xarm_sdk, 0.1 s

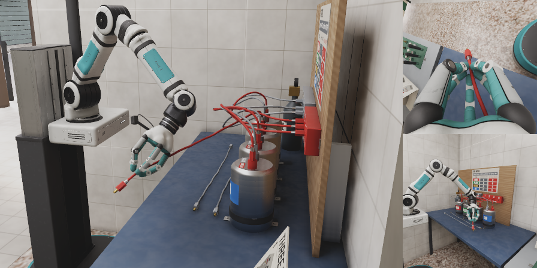R 437 -362 185, -44 -54 -71, 45 56 -70, 15, tips 0 -15 147, 14 -4 147, 9 12 147, -9 13 147, -14 -5 147. Base. Camera 867 -1380 635, -21 93 -29, 97 23 0
arm.set_servo_cartesian([436.8, -361.5, 184.8, -135.6, -0.1, 140.9])
arm.set_gripper_position(79)
arm.move_thumb(0.0, -15.1, 146.6)
arm.move_index(14.2, -4.3, 146.9)
arm.move_middle(9.1, 12.4, 146.8)
arm.move_ring(-9.3, 12.6, 146.7)
arm.move_little(-14.2, -4.6, 146.6)
base.move(0.0, 0.0, 0.0)

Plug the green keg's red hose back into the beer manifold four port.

arm.set_servo_cartesian([431.8, -367.3, 185.1, -135.6, -0.1, 140.9])
arm.set_gripper_position(91)
arm.move_thumb(0.0, -17.1, 146.6)
arm.move_index(16.2, -5.3, 146.9)
arm.move_middle(9.2, 13.4, 146.7)
arm.move_ring(-8.8, 12.8, 146.5)
arm.move_little(-16.2, -5.6, 146.6)
base.move(0.1, 0.0, 0.0)
